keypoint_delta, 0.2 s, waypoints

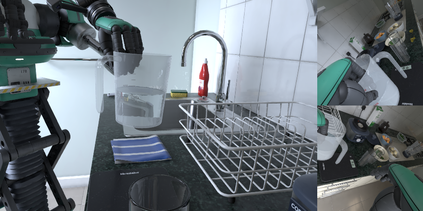R -260 -14 405, 0 100 1, 83 1 -56, 96, tips 15 -12 123, 21 106 124, 4 106 125, -13 107 122, -28 104 102. L -83 56 514, 19 95 -24, -62 30 72, 0, tips 16 -37 124, 19 -53 125, 4 -47 124, -13 -47 122, -28 -51 109. Camera 468, 1 25 97, 100 -3 0

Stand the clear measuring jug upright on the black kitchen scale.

R500499501 L484528460500499494499498493t494470485i500517492m501504497r500500500l499503499
